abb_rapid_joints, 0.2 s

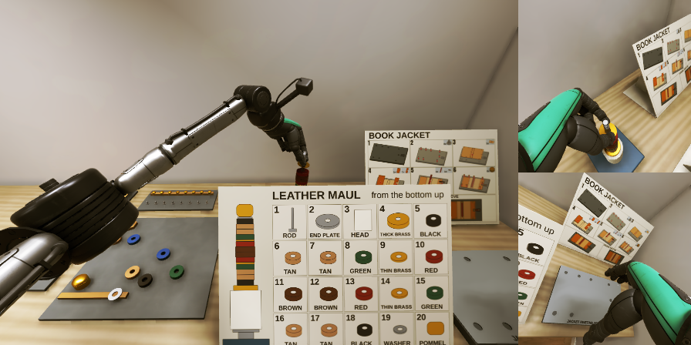R joints 88 110 -54 128 -92 78 -144, 379 -425 251, 0 0 -100, 97 -26 0, 96, tips 15 -12 123, 21 106 124, 4 106 125, -13 107 122, -28 104 102. L joints 93 11 -62 61 74 -66 38, 651 -79 231, -14 -45 -88, -96 29 0, 7, tips 14 -30 125, 16 -59 126, 6 -45 67, -10 -42 59, -21 -41 53. Torso joints 228. Base. Camera 158 6 464, 87 6 -49, 7 -100 -1
T_ROB_R: MoveAbsJ [88.5,109.8,-54.5,127.9,-92.2,78.5,-143.9], vmax, fine, tool0;
T_ROB_R: g_MoveTo 96.0;
T_ROB_R: Set_thumb [15.0,-12.0,123.1];
T_ROB_R: Set_index [21.1,105.6,124.2];
T_ROB_R: Set_middle [3.9,106.3,125.3];
T_ROB_R: Set_ring [-12.5,106.7,121.6];
T_ROB_R: Set_little [-28.1,104.4,102.2];
T_ROB_L: MoveAbsJ [92.7,10.9,-61.7,60.9,73.9,-65.8,37.7], vmax, fine, tool0;
T_ROB_L: g_MoveTo 6.7;
T_ROB_L: Set_thumb [14.4,-30.0,124.6];
T_ROB_L: Set_index [15.6,-58.9,126.2];
T_ROB_L: Set_middle [6.4,-44.6,66.6];
T_ROB_L: Set_ring [-9.8,-41.7,59.1];
T_ROB_L: Set_little [-21.3,-41.1,52.9];
Set_torso [227.7];
Set_base [0.0,0.0,0.0];

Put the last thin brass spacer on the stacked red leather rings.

T_ROB_R: MoveAbsJ [88.5,109.9,-54.5,128.0,-92.2,78.4,-143.9], vmax, fine, tool0;
T_ROB_L: MoveAbsJ [91.1,11.6,-62.0,62.2,73.1,-64.8,38.0], vmax, fine, tool0;
T_ROB_L: g_MoveTo 0.0;
T_ROB_L: Set_thumb [15.1,-37.3,122.7];
T_ROB_L: Set_index [16.6,-51.9,124.2];
T_ROB_L: Set_middle [6.3,-44.6,66.7];
T_ROB_L: Set_ring [-9.8,-41.7,59.2];
T_ROB_L: Set_little [-21.0,-41.1,52.9];
